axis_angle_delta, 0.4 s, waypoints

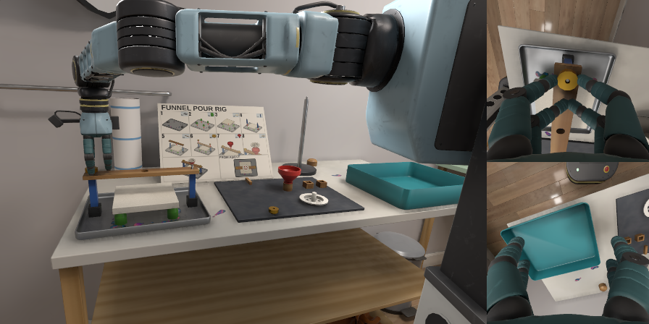R 441 -207 289, 0 0 -100, 0 100 0, 112, tips 19 -66 131, 19 66 131, -19 66 131, -19 -66 131. L 270 710 132, 0 0 -100, 91 41 0, 21, tips 19 18 130, 19 -19 131, -19 -5 126, -19 6 126. Base. Camera -390 389 338, 96 -4 -26, -3 -100 6

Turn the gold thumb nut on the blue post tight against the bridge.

right position: 0.0 0.0 0.0
left position: -0.4 -0.1 0.1; rotation: -0.01 0.01 -1.00 10.3; gripper: 0.7; thumb: 0.0 -1.9 -0.7; index: 0.0 2.9 -1.4; middle: 0.0 1.4 -0.8; ring: 0.0 -1.5 -0.8
base: 0.0 0.0 0.0
